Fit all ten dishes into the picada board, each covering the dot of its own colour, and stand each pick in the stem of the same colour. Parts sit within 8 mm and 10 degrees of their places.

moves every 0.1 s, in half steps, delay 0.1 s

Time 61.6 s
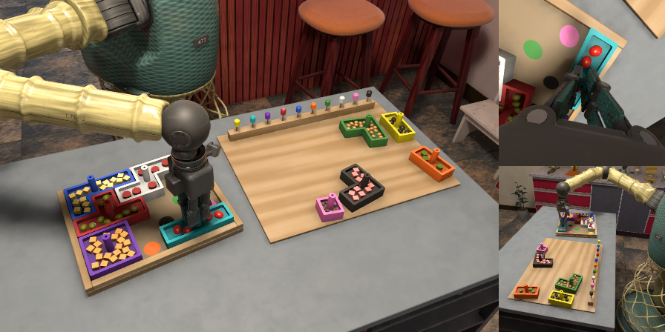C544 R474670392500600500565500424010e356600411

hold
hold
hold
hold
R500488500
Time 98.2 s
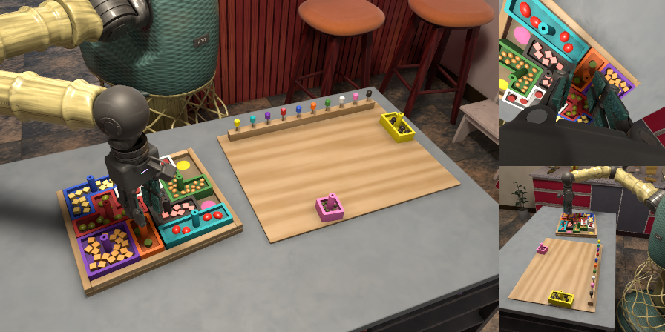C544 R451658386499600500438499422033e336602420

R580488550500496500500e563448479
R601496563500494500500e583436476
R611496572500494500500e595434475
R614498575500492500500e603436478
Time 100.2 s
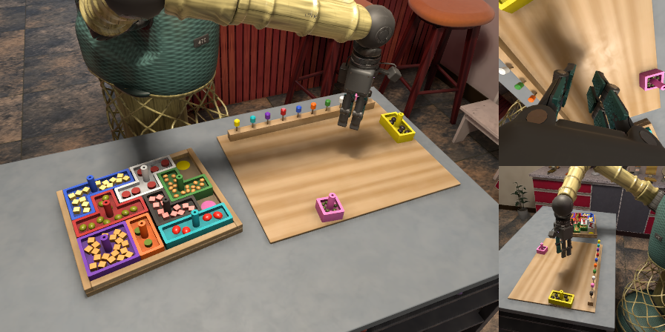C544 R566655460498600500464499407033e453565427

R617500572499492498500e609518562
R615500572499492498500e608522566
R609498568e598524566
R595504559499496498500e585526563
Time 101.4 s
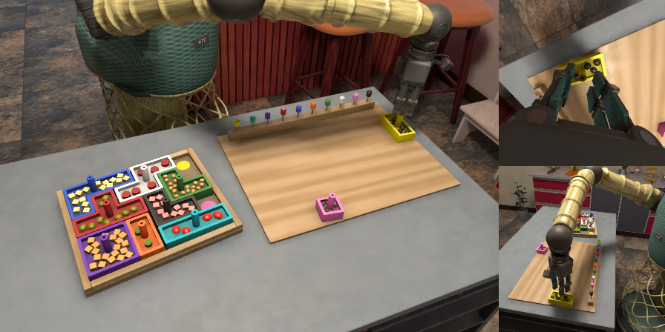C544 R605664485499600500471499404033e494577452

hold
hold
hold
R497500499
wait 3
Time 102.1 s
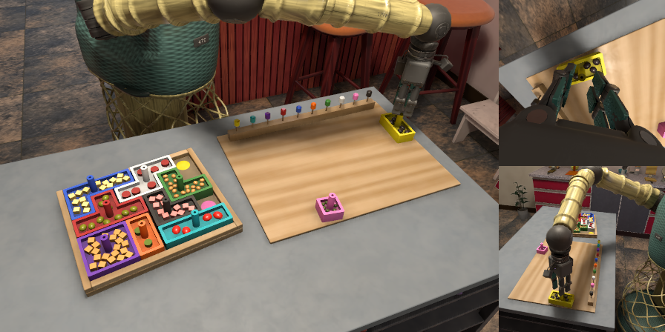C544 R605664484499600500471499404033e494577452

R500512500
R500524500
R502534499e503524492
R502534499502500499500e503524490
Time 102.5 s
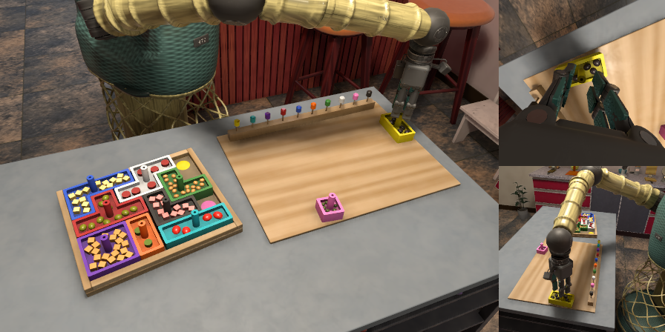C544 R605667484499600499471499404033e494578452

R499526498e501516493
R499512498
hold
hold
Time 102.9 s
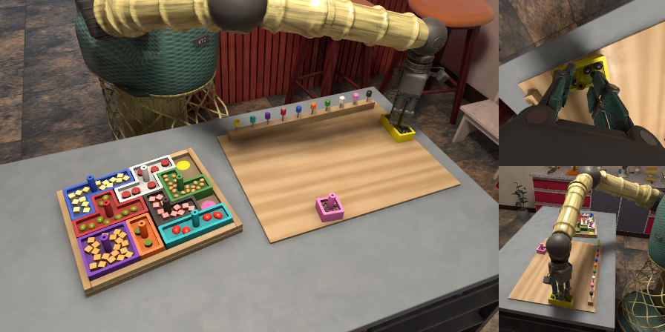C544 R605672484499600500471500404033e495582450

hold
R500500500499500498474
hold
hold
hold
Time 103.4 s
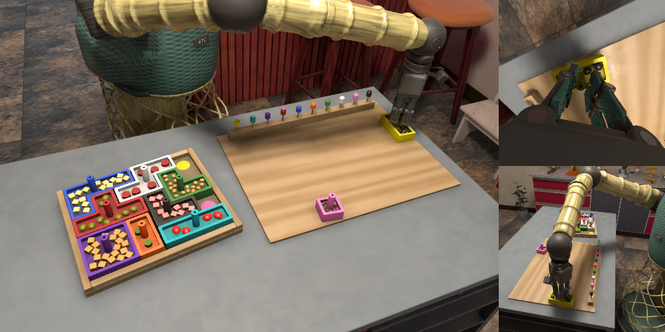C544 R605672484500600500471500404012e495582450

R501498502
hold
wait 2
R500486500
R497472499
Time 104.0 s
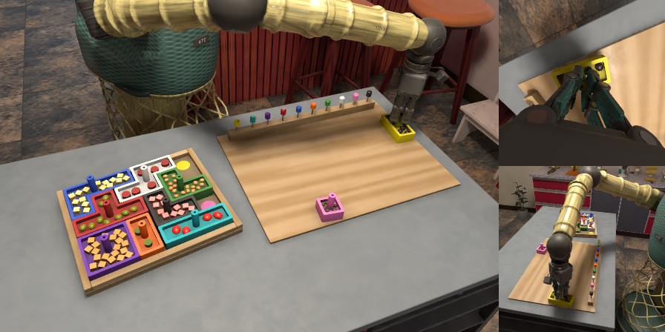C544 R605672484500600500471500404010e495582450

R485454495
R468444489e469468482
R439446481501498502500e445462464
R413458472501496502500e424458451
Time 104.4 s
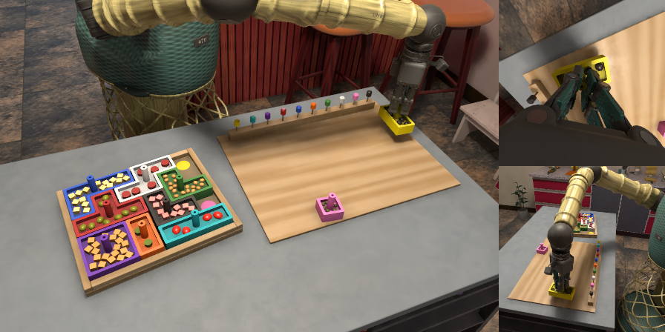C544 R601662482500600500471500404010e491576449

R393470465501496502500e407460440
R383478461501496502500e398466438
R376488459501494502500e391472438
R374494460501494502500e388478441
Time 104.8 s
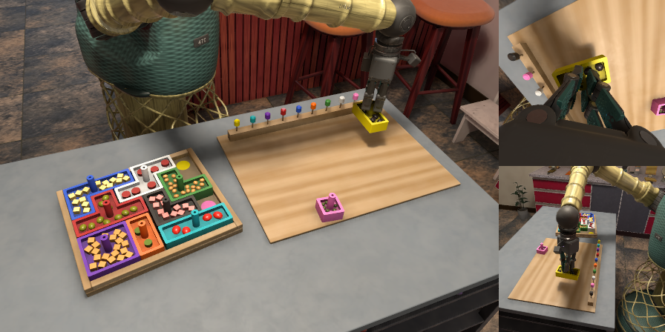C544 R578656475500600500474500403010e472568437

R374496460501494502500e387486444
R376498459501492502500e385490449
R375500457501492502500e383494454
R374500460501494502500e380500458
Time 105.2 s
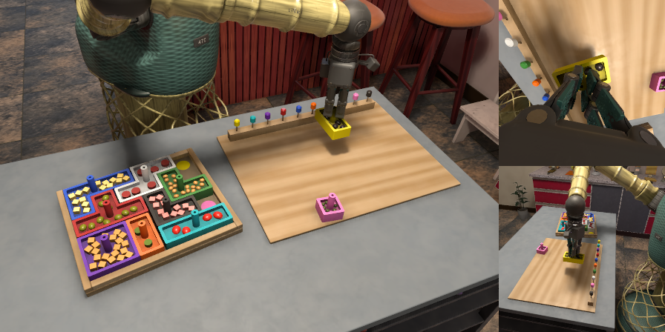C544 R551656466500600500479500402010e448564425

R376500459501494502500e377506463
R376500459501494502500e375510468
R376500459501494504500e370516472
R376500459499492503500e366520478
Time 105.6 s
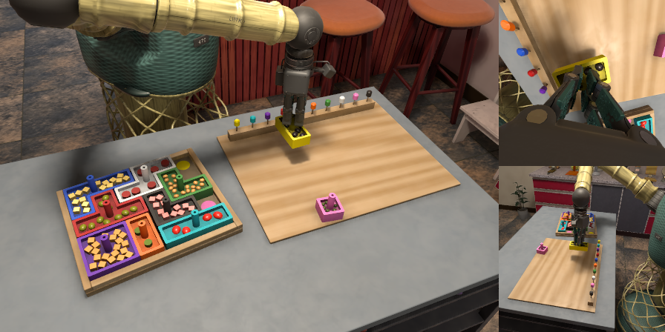C544 R525656457500600501484501401010e421565416

R374500460499492503500e364528483
R374500460501494502500e358534490
R376500459501494502500e359542496
R374502460501494502500e357554503
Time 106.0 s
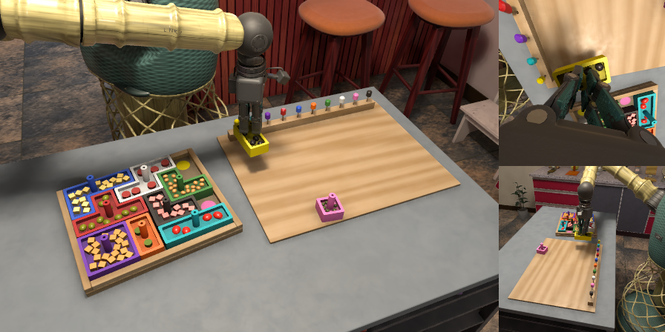C544 R498656449500600501489501401010e391571412

R377506461499494503500e359564509
R382510463e364572516
R399512467
R421516475
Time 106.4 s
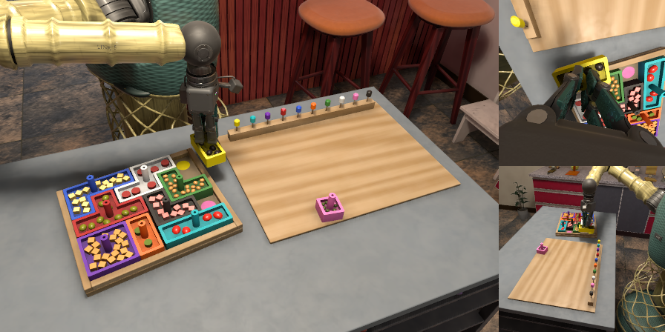C544 R473658441500600501492501400010e360584414

R448516484
R470516490
R488510496501498502500
R497506499
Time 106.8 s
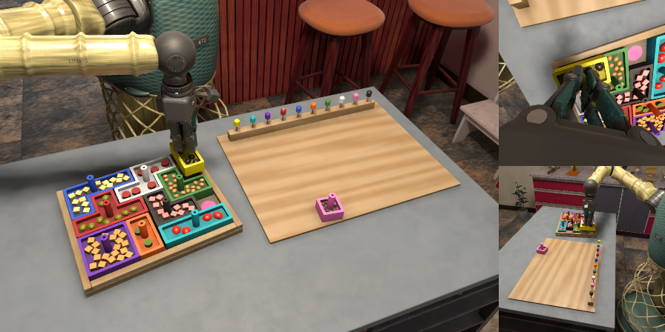C544 R463661437499600501492501400010e346594417

hold
hold
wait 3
R501498504
hold
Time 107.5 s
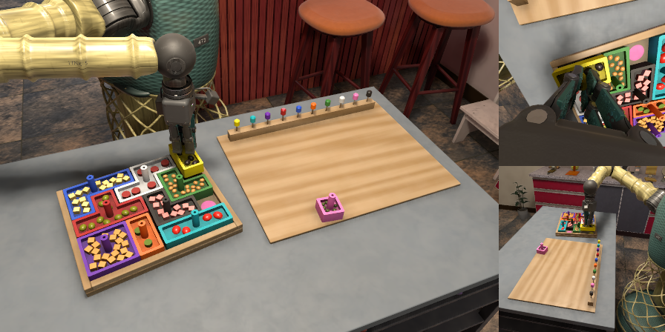C544 R463662437499600501493501400010e346595417

hold
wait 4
R500500500
R499502498500502500500
R497504499
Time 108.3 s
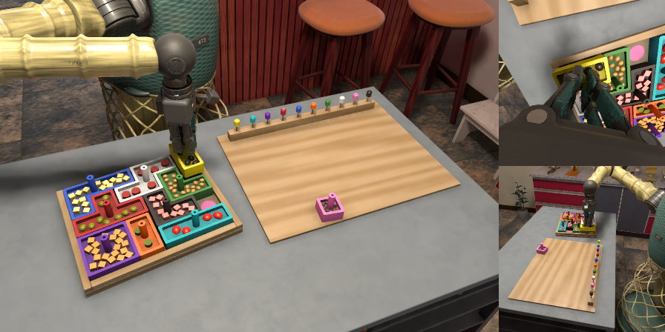C544 R463662437499600501493501400010e346595417

R498508501
R501510502
R501510502
R500508500
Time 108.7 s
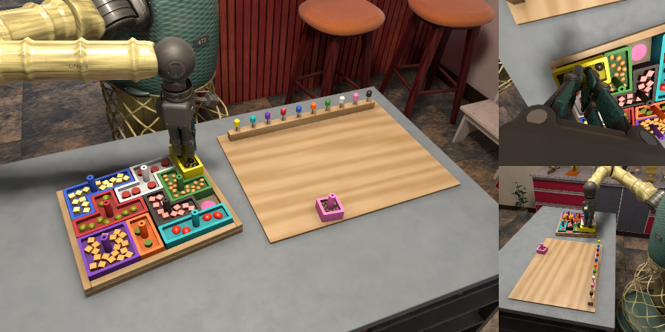C544 R463664437499600502492501400010e345595417

R500508500
R501510502
R501510502
R501508502
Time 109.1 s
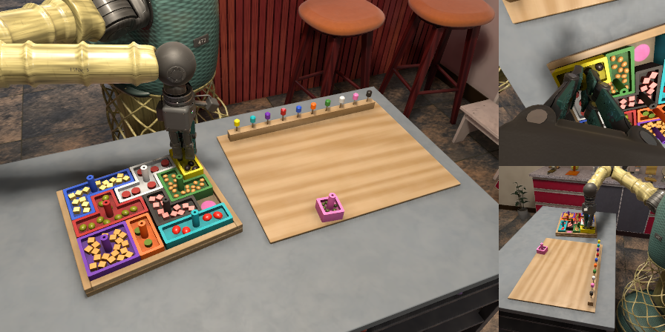C544 R463667437499600502492501400010e346596416

R500508500
R500510500
R501510502
R501508502
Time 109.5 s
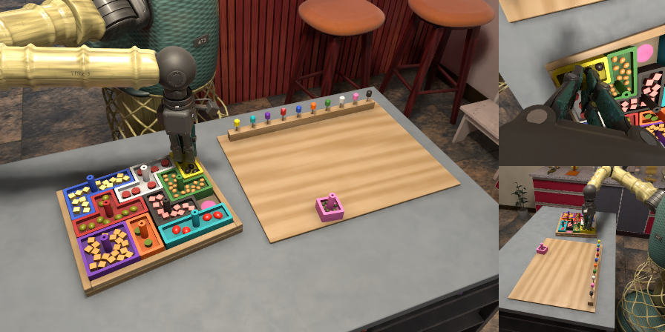C544 R463669437499600502492502400010e346597416

R501506502
hold
R500500500
hold
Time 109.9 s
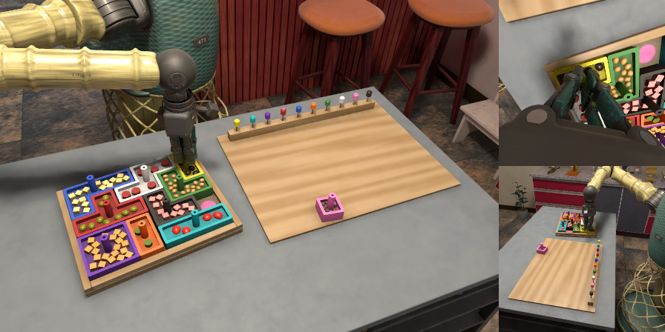C544 R463670437499600501492501400010e346597416

hold
R501500502
R501502502500500500522
hold
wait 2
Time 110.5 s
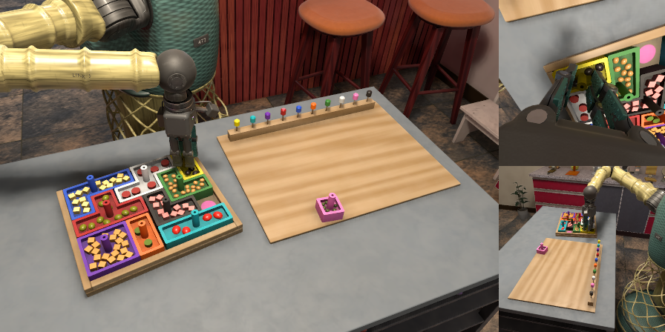C544 R463670437499600501492501400032e346597416

hold
hold
R500486500
R502472499
R512462497e508488499
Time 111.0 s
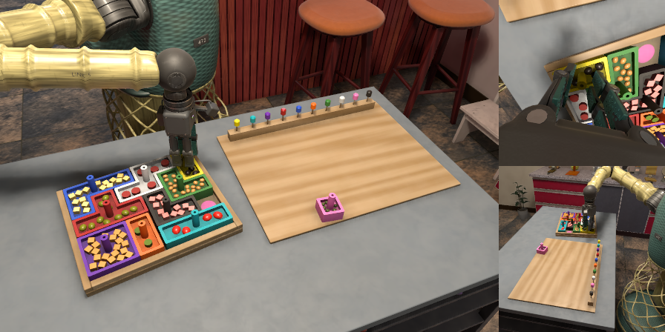C544 R463669437499600501492501400032e346597416

R526460494e526478494
R552464484e551458488
R576468474e578442484
R599476467500502500500e600438481
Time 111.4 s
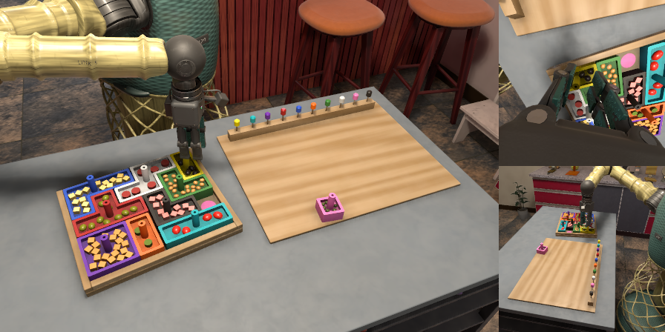C544 R470661434499600501492501400032e351591415

R614484463e615444480
R619490459498502501500e622454481
R621494458e621464486
R623498457499502498500e619472491
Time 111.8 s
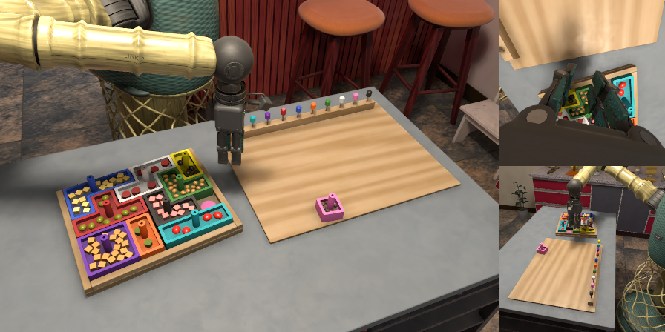C544 R494657426498600501491501400032e375579411

R624500459e619480496
R623502457497502497500e618488498
R621504458497504499500e617496501
R619508459e616502505
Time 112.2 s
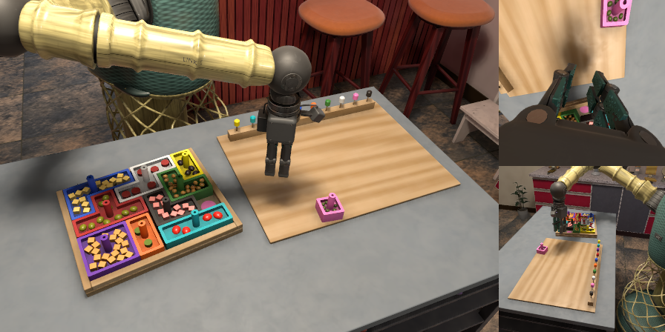C544 R520658417498600501489501401032e401575410

R616512460e611508509
R596516466e592514509
R575518472e569516507
R546520481e545516504
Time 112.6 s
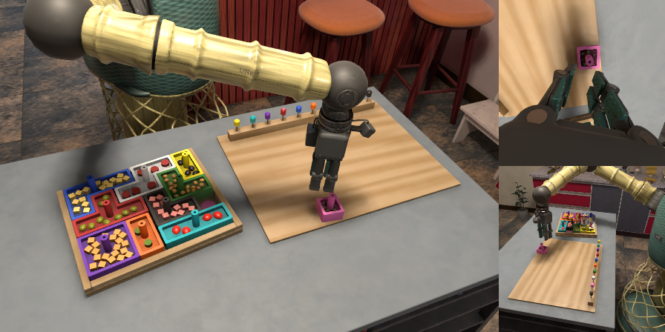C544 R543660409498600501488501401032e425576412

R526520490
R509514496
R502506499
hold
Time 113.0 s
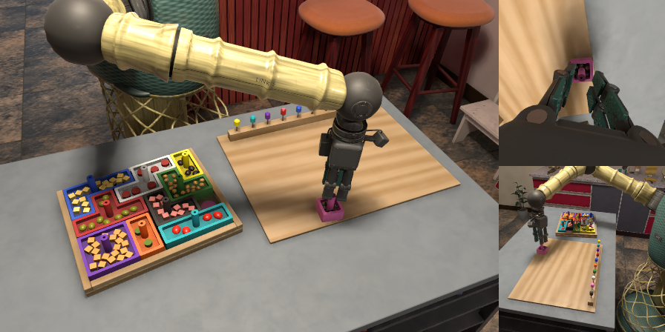C544 R548664407498600501488500401032e432579412

hold
hold
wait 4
R500510500
R500522500499502498500
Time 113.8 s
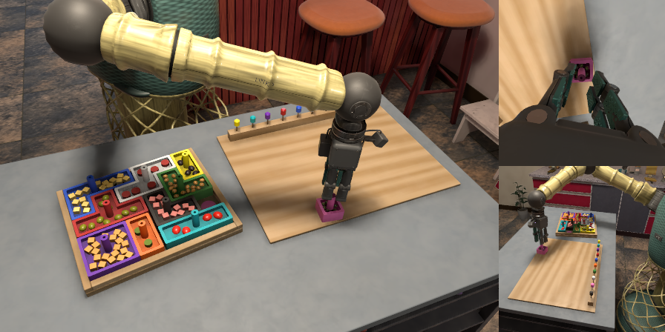C544 R548664407499600500488500401032e432579412

R500534500
R498536501
R501526502
R501512502
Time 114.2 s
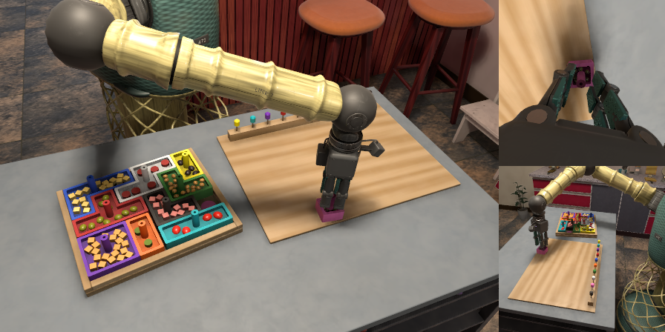C544 R548671407499600500487500401032e433581412

hold
hold
hold
R501500502500500500474
Re497506497
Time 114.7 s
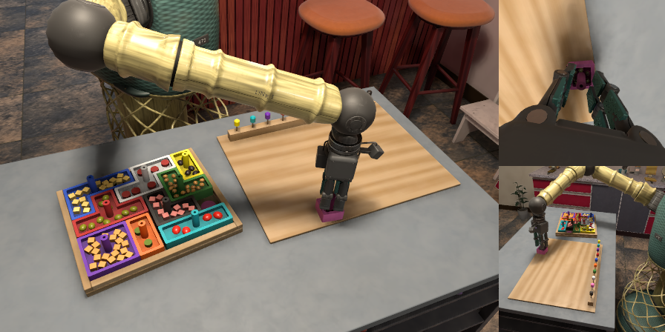C544 R548672407499600500487500401032e433581412

hold
hold
hold
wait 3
R500486500
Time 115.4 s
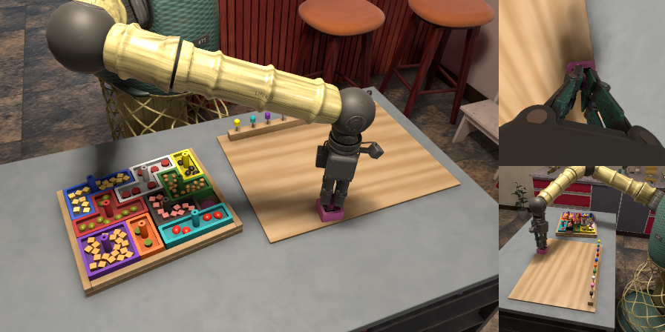C544 R548672407500600500487500401009e433582411

R498472501
R492458501
R482452503500498500500e474484500
R464454501500496500500
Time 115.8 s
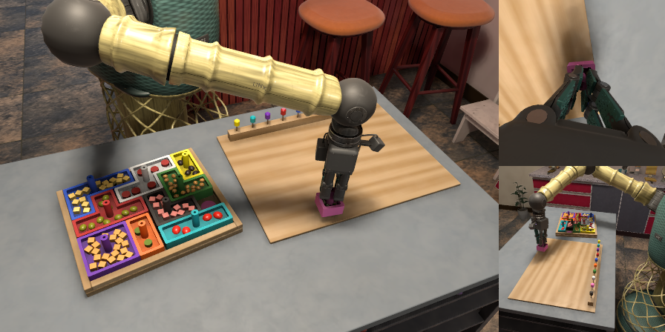C544 R547666407499600500487500401009e431579412

R446460500500494500500
R428468503500492500500
R413474504500488500500e410494491
R396482505501486502500e397504490
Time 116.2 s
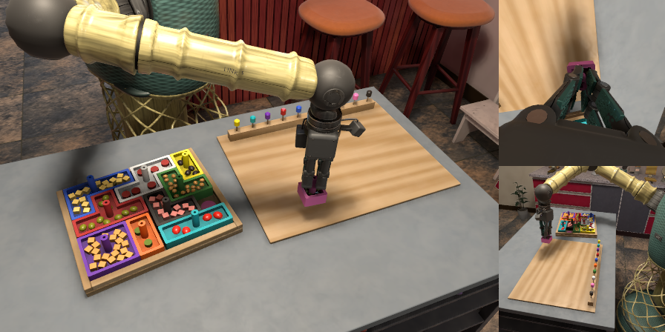C544 R534658407500600500493500400009e419576411

R383490504501486502500e383508493
R374496503503484501500e374516497
R370498504503482501500e369526501
R372504504501484502500e370534504
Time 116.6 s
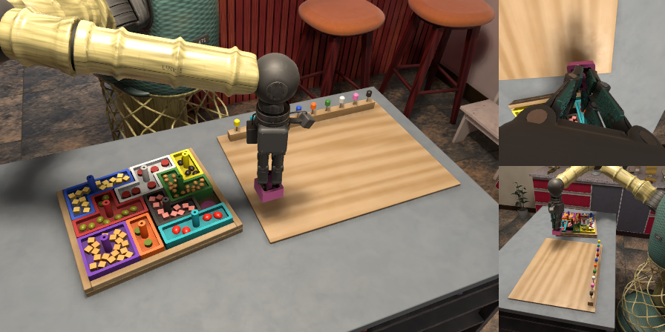C544 R509656408501600500504500400009e394577409

R377508504501486502500e379540510
R395514506501490504500e395540512
R418516505501494504500
R447518502
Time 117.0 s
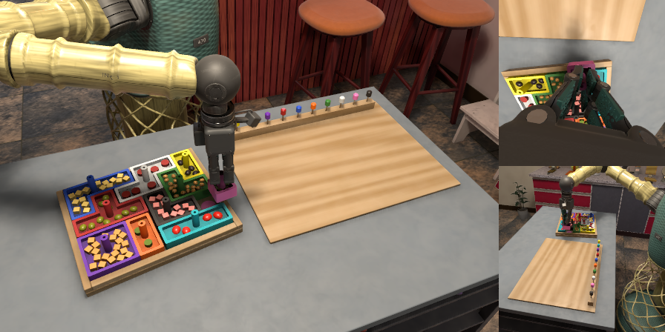C544 R485658409500600501514501401009e368586411

R470516501501498502500
R488512503
R496506501
hold
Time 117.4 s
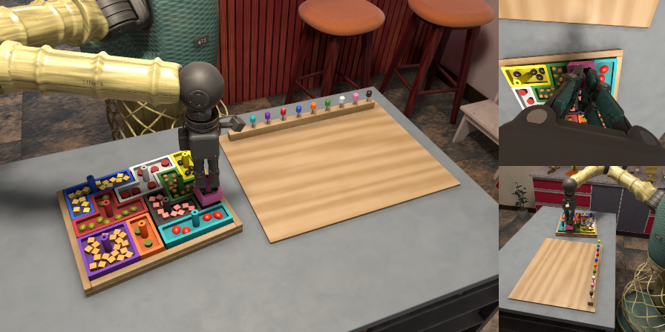C544 R479661409499600501515501401009e360590412

hold
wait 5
R501500502
R500502500
R500504500
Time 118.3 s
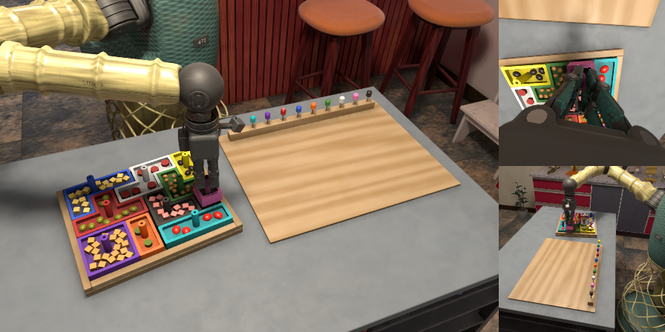C544 R479662409499600501515501401009e360590412

R500506500499502498500
R500508500
R501510502
R501510502
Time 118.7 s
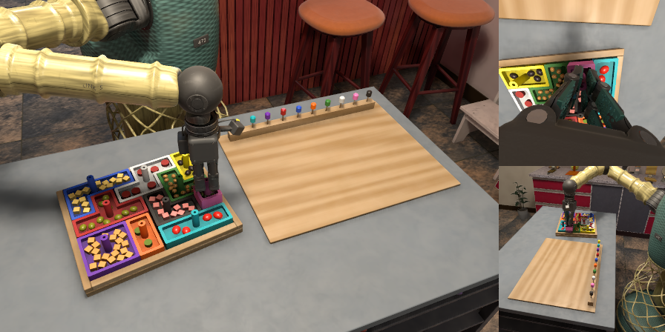C544 R479664409500600501514501401009e360591412

R501510502
R501510502
R501510502
R501508502
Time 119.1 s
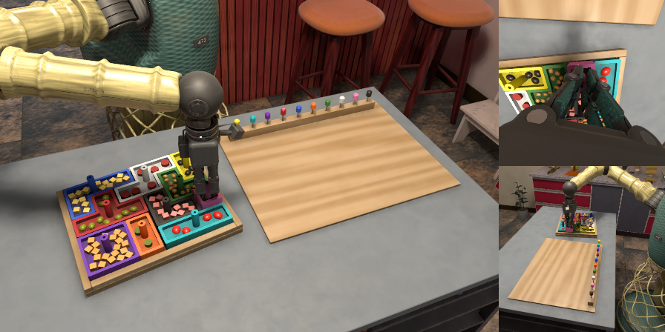C544 R479666409500600501514501401009e360591412

R501508502
R500510500
R500510500
R501510502
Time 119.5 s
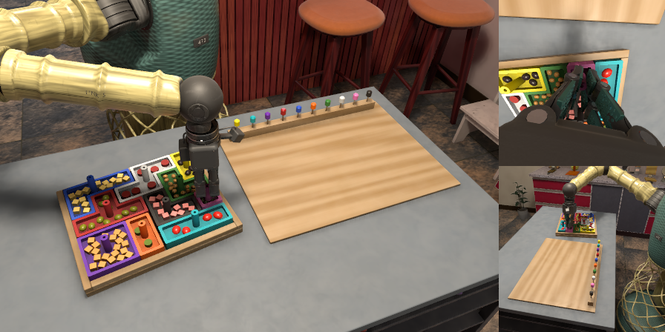C544 R479669409500600501514501401009e360591411

R501508502
R501504502
R501502502
hold
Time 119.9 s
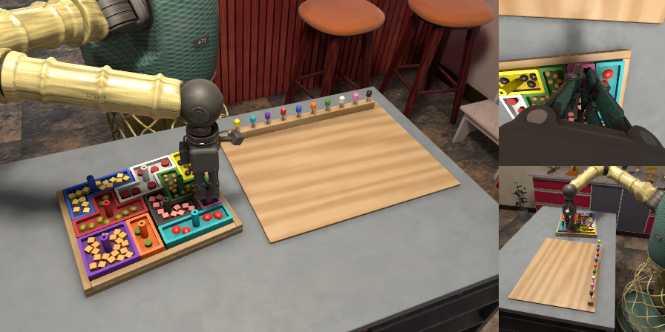C544 R479670409500600501514501401009e360592411

hold
R500502500500500500523
hold
hold
hold
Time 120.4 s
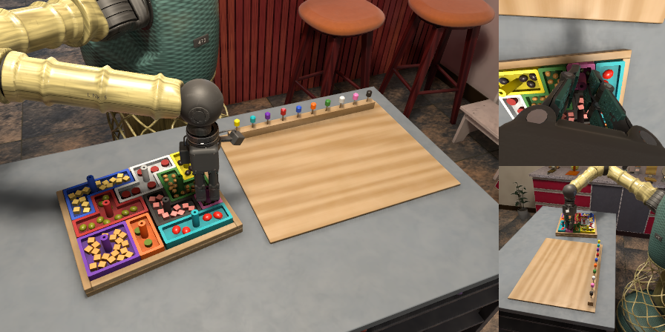C544 R478670409500600501514501401029e361592411

R501498502
hold
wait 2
R501486502
R501472502e498498501
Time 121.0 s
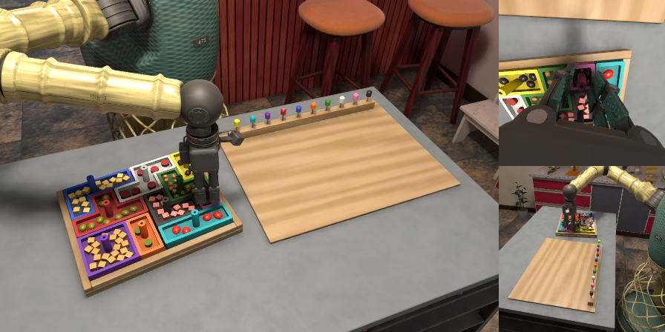C544 R478670409500600501514501401033e360592411

R504450505500502500500e499492503
R508438514500504500500e504482505
R517446532500510500500e514474503
R528466549500516500500e528470500
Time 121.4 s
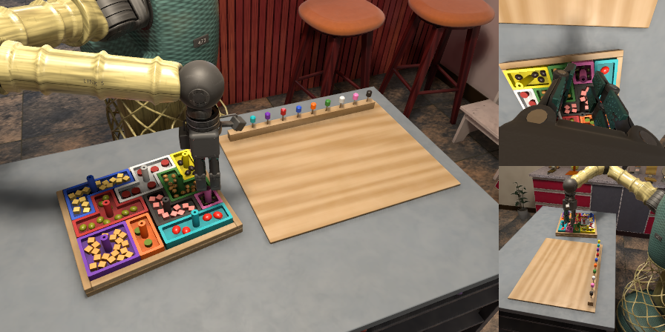C544 R480660411500600501512501401033e360590412

R542486572500528500500e546466497
R552496591500538500500e561460495
R557498604500544500500e574452496
R562498611499548498500e584448499
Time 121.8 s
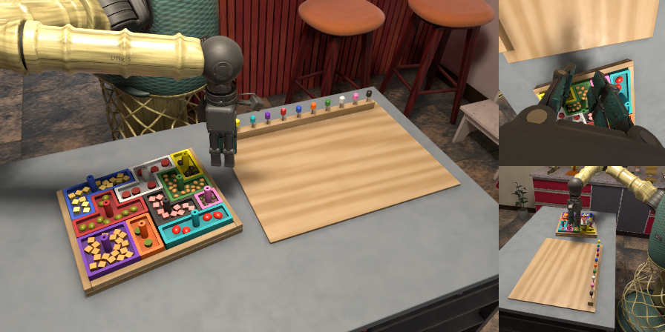C544 R489657427500600500489500401033e369582412

R562500613499550498500e592446504
R562500613501550497500e599444510
R562500613502550499500e605444514
R562500613502548499500e610444521
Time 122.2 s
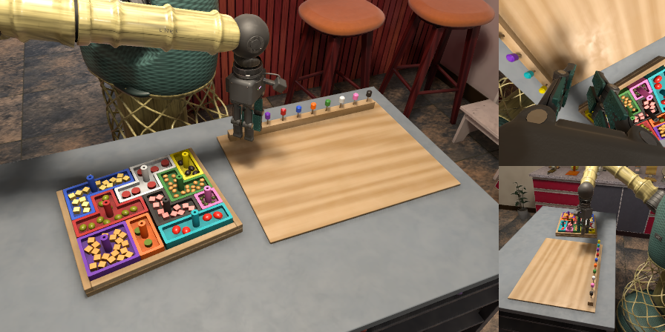C544 R502657451500600499453499412033e389570413

R559500610501544497500e610448527
R556502603501536497500e602454530
R545512579501524497500e588470525
R531524556502512499500e567488516
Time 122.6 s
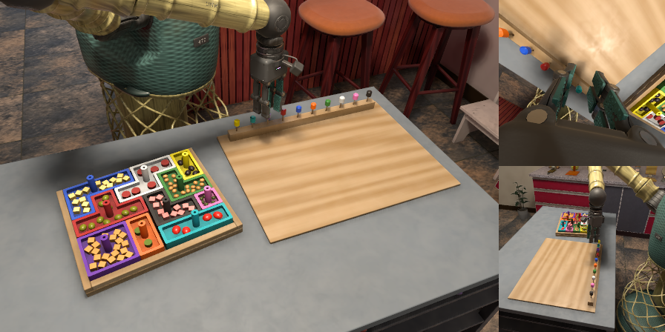C544 R513657473500600498430499429033e413559418

R516528530502506499500e541502505
R507526512
R503516503
R501508502
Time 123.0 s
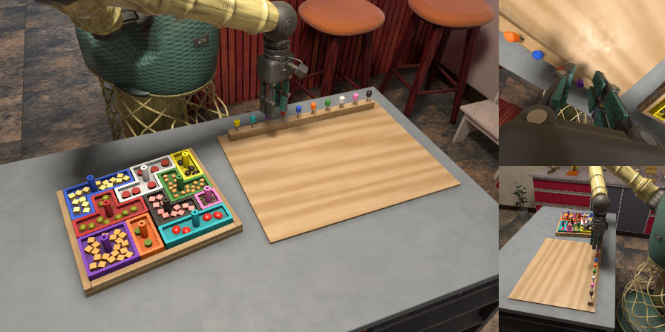C544 R517663479500600498427499432033e423557421

hold
R500500500
hold
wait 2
R500510500
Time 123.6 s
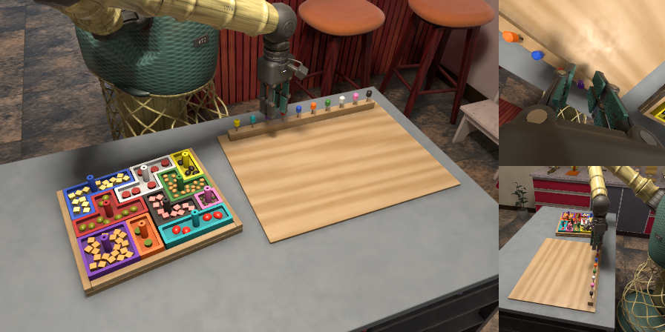C544 R517663479501600499427499432033e423558420

R498520501
R498528501
R500528500e510516492
R500520500
